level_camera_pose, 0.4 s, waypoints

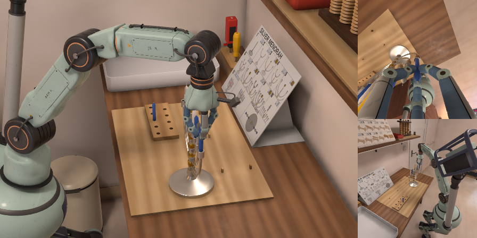R 57 905 1332, 0 100 -1, -78 -1 -63, 6, tips 0 -12 146, 10 6 146, -9 5 147. Base. Camera 1201, 0 54 84, 100 0 0
R514726583500600499422499437006t500500500i500500500m500500500 B500500500

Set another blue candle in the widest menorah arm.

R514729583500600499422499437000t500511494i487491492m513492492
